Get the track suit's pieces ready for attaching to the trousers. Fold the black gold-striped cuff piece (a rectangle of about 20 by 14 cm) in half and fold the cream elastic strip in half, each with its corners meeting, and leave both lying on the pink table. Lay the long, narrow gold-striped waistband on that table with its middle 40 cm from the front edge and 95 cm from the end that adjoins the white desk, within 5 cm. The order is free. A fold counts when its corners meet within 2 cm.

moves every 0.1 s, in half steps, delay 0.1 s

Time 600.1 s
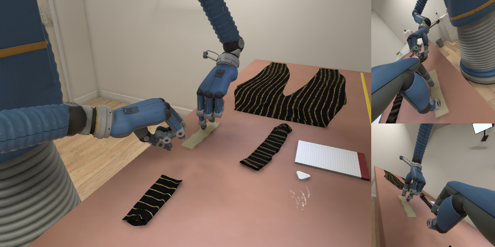C527 R490607434554580526578441522011t527549698i529601700m511570620r482564607e381540315 L523619489497600494546506588031t527465698i527386700m511430619r482436607e485467510

L489496485
L493496493
hold
hold
hold
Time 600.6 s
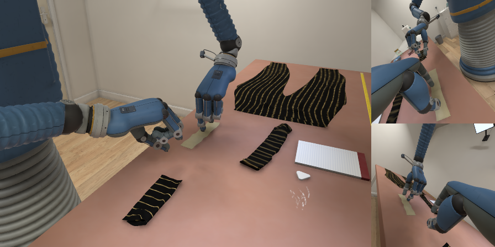C527 R489607432553581525578442523011t527549698i529601700m511570620r482564607e381537313 L522619487500600498545502589031t527465698i527386700m511430619r482436607e484463506

hold
hold
R497496497
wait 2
R496498498 L488500484500504500500
L477504469501506499500
L469510455503508500500
L468516453504508499500e501518463
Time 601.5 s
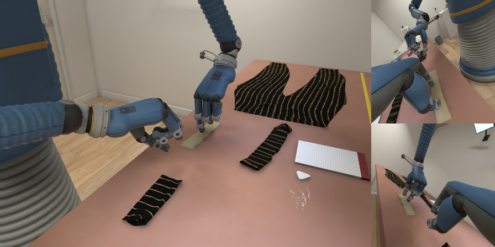C527 R489607432553581525578442523011t527549698i529601700m511570620r482564607e380537313 L520619484499600498547502588031t527465698i527386700m511430619r482436607e484464505

L476520465
L484524480501504499500
L490518493
L496510498
hold
